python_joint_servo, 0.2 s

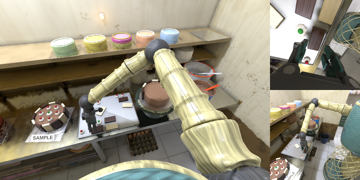R joints 99 11 53 101 100 49 -7, 630 116 888, -9 9 -99, -100 3 9, 54. Torso joints 788. Base. Camera 129 -27 1641, 69 -24 -69, -32 -95 0
arm.servo_j([1.730, 0.193, 0.931, 1.757, 1.753, 0.864, -0.120])
arm.gripper.move(0.054)
torso.move(0.788)
base.move(0.000, 0.000, 0.000)

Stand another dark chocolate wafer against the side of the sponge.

arm.servo_j([1.726, 0.191, 0.929, 1.753, 1.750, 0.861, -0.120])
